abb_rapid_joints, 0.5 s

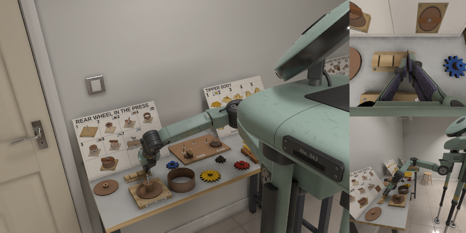R joints 19 101 -98 104 -118 75 88, 796 272 43, 59 3 -81, 5 -100 0, 2. Torso joints 619. Base. Camera -300 536 743, 86 -34 -38, -40 -91 -8
MoveAbsJ [19.2,101.4,-98.4,103.5,-117.6,75.2,88.3], vmax, fine, tool0;
g_MoveTo 2.4;
Set_torso [618.7];
Set_base [0.0,0.0,0.0];

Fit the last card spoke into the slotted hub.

MoveAbsJ [24.1,104.1,-94.1,109.5,-114.1,72.8,81.0], vmax, fine, tool0;
g_MoveTo 0.0;
Set_base [0.0,-0.1,0.0];
